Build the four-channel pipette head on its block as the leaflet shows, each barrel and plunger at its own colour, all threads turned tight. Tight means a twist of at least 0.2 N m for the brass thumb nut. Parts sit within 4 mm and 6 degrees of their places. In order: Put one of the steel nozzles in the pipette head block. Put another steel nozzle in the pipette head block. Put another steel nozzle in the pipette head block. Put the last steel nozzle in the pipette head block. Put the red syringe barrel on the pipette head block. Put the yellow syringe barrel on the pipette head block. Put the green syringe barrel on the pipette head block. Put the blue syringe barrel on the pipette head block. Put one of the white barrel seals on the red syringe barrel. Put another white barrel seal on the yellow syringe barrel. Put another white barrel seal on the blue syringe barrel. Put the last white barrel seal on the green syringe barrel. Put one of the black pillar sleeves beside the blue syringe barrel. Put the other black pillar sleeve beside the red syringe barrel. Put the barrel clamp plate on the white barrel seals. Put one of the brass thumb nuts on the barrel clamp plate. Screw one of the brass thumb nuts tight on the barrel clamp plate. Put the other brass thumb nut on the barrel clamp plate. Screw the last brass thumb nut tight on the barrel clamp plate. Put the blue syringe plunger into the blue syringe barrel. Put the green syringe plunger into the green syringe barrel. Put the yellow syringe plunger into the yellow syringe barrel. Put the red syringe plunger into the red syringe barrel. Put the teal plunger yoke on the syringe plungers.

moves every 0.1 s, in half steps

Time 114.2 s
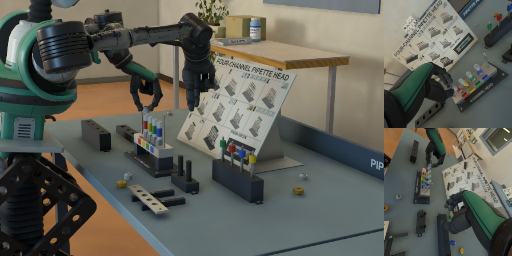C515 R504586637499600500507501600033t515523624i524571625m506571625r490540566l478539560e441540559 L470599696501600500404501473015t515468624i524439625m507437625r490459561l478459555e435549774

L501516498
L501514498
L500508500
hold
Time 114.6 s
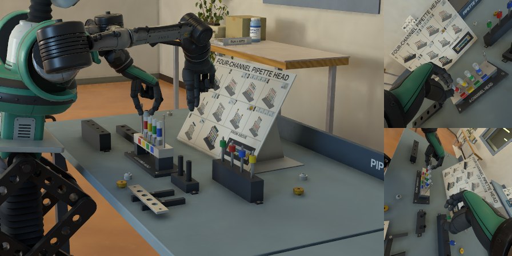C515 R504586637499600500507501600033t515523624i524571625m506571625r490540566l478539560e441540559 L471602696501600500404501473015t515468624i524439625m507437625r490459561l478459555e435551773

hold
hold
hold
hold
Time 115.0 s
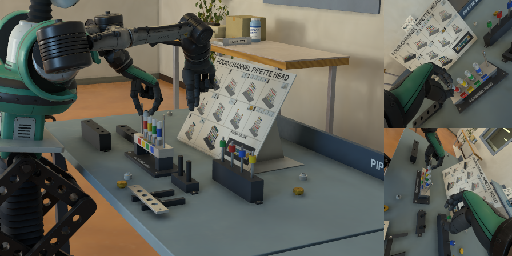C515 R504586637499600499507501600033t515523624i524571625m506571625r490540566l478539560e441540559 L471602696501600500404501473015t515468624i524439625m507437625r490459561l478459555e435551774

hold
Lt501495499
hold
hold
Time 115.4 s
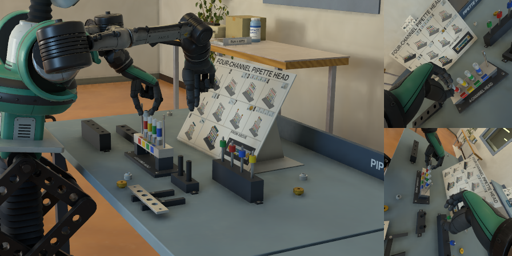C515 R504586637499600499507501600033t515523624i524571625m506571625r490540566l478539560e441540559 L471602696501600500404501473015t515468625i524439625m507437625r490459561l478459555e435551774

hold
hold
hold
hold
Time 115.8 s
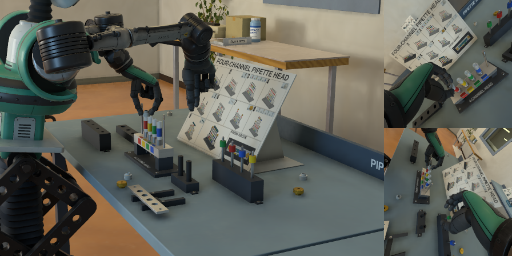C515 R504586637499600499507501600033t515523624i524571625m506571625r490540566l478539560e441540559 L471602696501600500404501473015t515468625i524439625m507437625r490459561l478459555e435551774

hold
hold
hold
hold
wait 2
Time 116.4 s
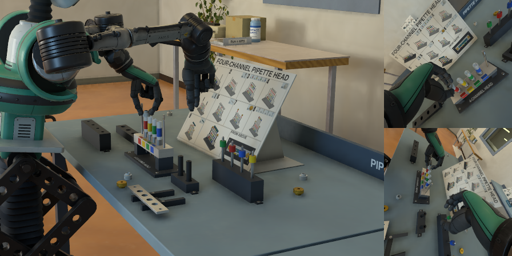C515 R504586637499600499507501600033t515523624i524571625m506571625r490540566l478539560e441540559 L471602696501600500404501473015t515468625i524439625m507437625r490459561l478459555e435551774

hold
Lt500497499i500501500m500502500
Lt500499500m500501500
Lt500501500i500499500m500499500
